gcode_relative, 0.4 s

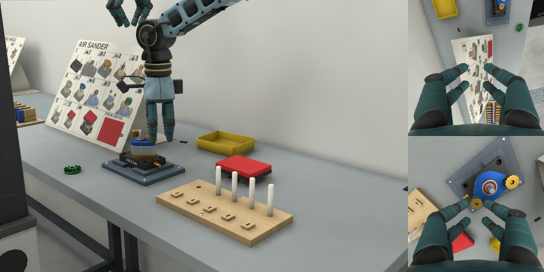R 273 -42 973, -1 -1 -100, 55 83 -1, 23, tips 18 -20 131, 19 20 131, -19 19 131, -19 -18 130. L 373 191 1213, 0 0 -100, -99 10 0, 26, tips 19 21 131, 19 -21 131, -19 -21 131, -19 21 131. Base. Camera -324 -785 1258, 67 68 -29, 71 -70 -1

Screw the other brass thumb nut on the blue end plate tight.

T1 G91 G1 X-2.0 Y-3.3 Z0.5 A0.0 B0.0 C-13.1 S1.4
T1 M100 (thumb) 0.0 4.4 -1.2
T1 M100 (index) 0.0 -5.2 -1.5
T1 M100 (middle) 0.0 -4.7 -0.8
T1 M100 (ring) 0.0 4.0 -0.8
T2 G91 G1 X0.2 Y0.8 Z-0.2 A0.0 B0.0 C0.0 S26.1
